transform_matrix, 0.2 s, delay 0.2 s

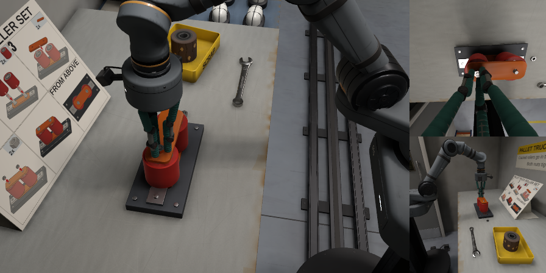R 587 56 124, 0 0 -100, 64 -77 0, 16. Base. Camera 408 599 757, 11 -67 -73, -99 -17 1
matrix: 0.771 0.637 0.001 0.587 0.637 -0.771 0.003 0.056 0.003 -0.002 -1.000 0.124; gripper: 0.016
base: 0.000 0.000 0.000

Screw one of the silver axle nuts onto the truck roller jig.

matrix: 0.920 0.392 0.002 0.588 0.392 -0.920 0.003 0.057 0.003 -0.002 -1.000 0.124; gripper: 0.031
